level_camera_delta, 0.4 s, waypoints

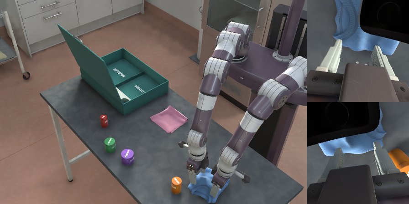R 189 1269 953, 9 99 -6, -60 0 -80, 64. L 268 1268 889, -9 99 6, 60 0 80, 64. Base. Camera 1317, 0 66 75, 100 0 0

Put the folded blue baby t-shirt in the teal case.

R506493503500500499500 L504493504501500502500 B500500500
